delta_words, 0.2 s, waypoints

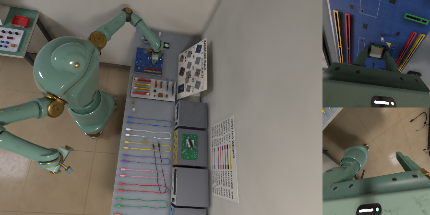R -359 1095 45, 0 100 0, -40 0 -92, 110. L 133 1334 848, 0 100 0, 7 0 100, 46. Base. Camera 1371, 13 94 31, 99 -14 0

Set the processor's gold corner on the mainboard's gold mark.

R right 0 tipaway 0 L up 14 near 1 tipaway 0 close 8 B500500500
